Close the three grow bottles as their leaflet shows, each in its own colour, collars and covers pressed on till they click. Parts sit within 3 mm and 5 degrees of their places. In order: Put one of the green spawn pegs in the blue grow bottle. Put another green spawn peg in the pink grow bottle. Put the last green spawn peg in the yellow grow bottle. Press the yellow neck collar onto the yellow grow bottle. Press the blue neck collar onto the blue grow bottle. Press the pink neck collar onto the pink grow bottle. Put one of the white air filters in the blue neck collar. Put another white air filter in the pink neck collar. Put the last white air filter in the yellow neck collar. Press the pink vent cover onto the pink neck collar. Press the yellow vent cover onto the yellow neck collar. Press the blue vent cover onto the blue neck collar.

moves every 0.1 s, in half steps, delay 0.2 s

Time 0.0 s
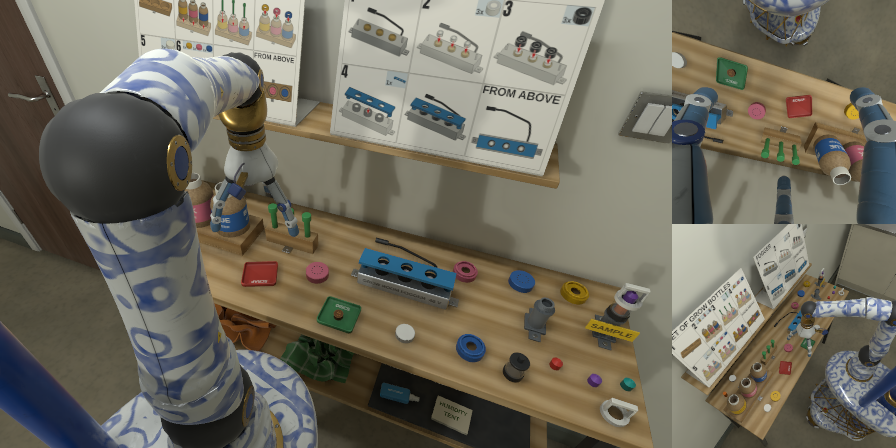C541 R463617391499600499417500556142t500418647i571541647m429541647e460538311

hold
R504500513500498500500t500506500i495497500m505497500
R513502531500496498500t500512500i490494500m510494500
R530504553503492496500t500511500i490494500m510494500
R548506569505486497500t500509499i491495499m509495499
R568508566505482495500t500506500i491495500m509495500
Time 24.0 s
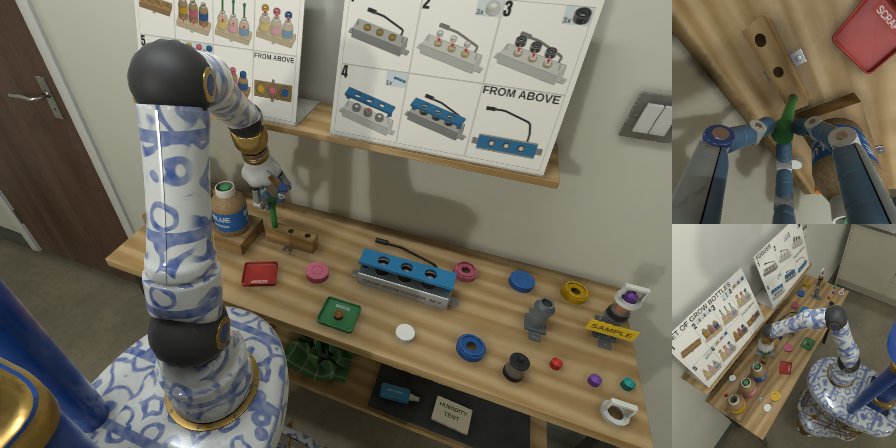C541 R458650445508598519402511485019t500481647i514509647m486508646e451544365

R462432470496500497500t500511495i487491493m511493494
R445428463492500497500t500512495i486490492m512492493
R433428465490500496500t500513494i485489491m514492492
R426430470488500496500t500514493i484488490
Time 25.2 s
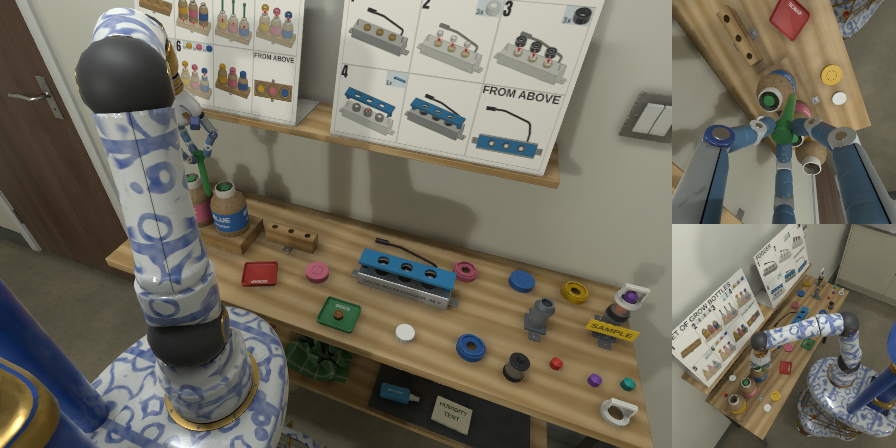C541 R419613439510599509402512484019t500481647i514509647m486508646e442542358

R409490558508498503500
R411496560510498504500
R415506563510500502500i485487490
R421512560510500502500
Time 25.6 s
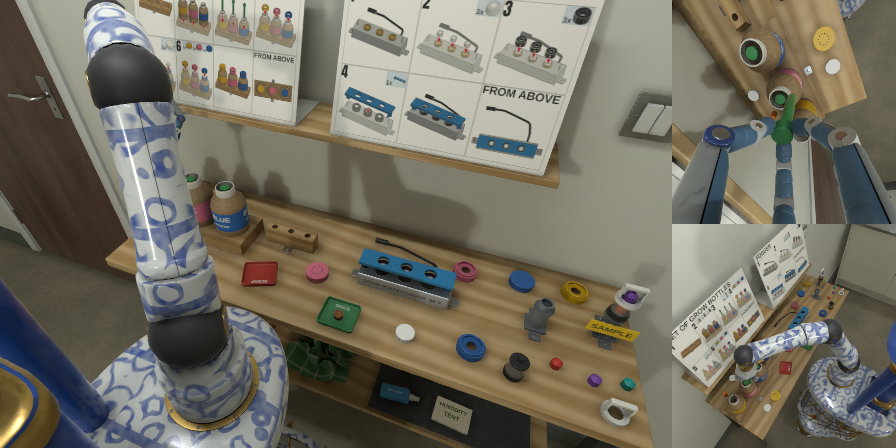C541 R400609450509599512402511485019t500481647i514509647m486508646e434548372

R435516550508500503500
R456512535508500503500
R476508520
Rt500512494i487489492m511493494
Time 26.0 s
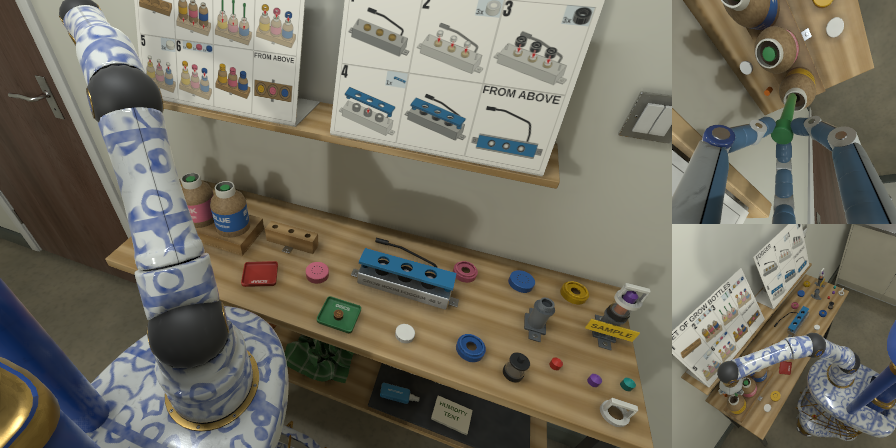C541 R384611462508598517402511485019t500481647i514509647m486508646e424559384

Rt500510496i490490494m509494496
hold
R502502500t500511495m509494495
R504516501498500500500
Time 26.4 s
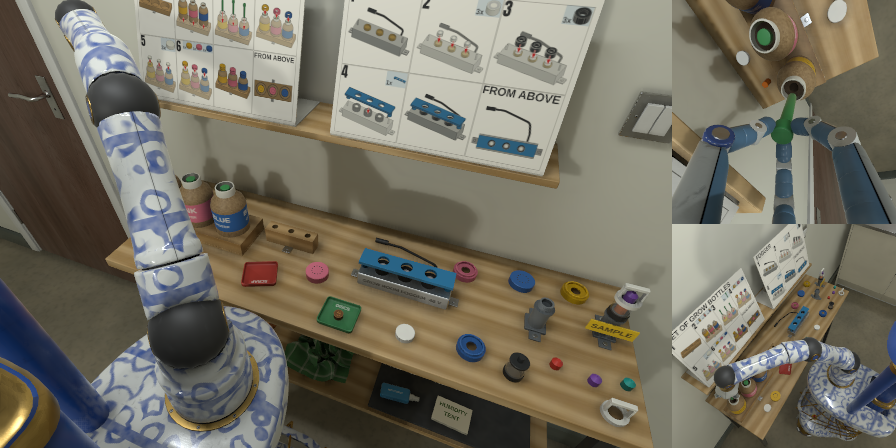C541 R381612465507598519402510485019t500481647i514509647m486508646e422562386

R506534501496500499500
R504552501
R502560500
R500566500i488490493m509493495
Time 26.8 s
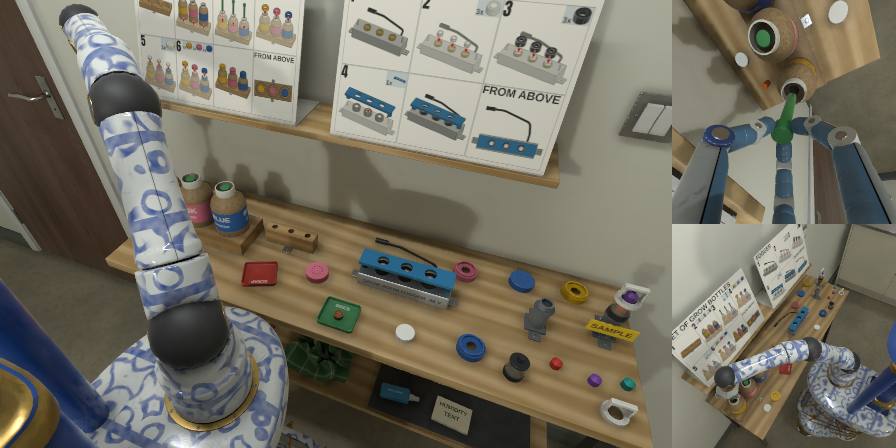C541 R382615465508598518402510485019t500481647i515508647m486508646e422562386

R500566500t500513494i487489492m511492494
R500556500t500514493i485488491m512491493
R502546500t500515493i484487490m513491492
R502538500
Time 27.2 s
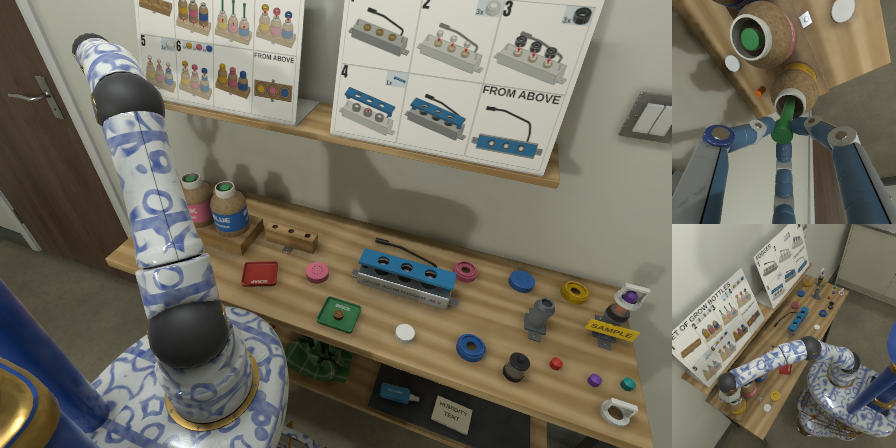C541 R382629465508598517402510485019t500481647i515508647m486508646e423562387

R500532500t500510496i489490494m508494496
R500518500
Rt500511495
hold
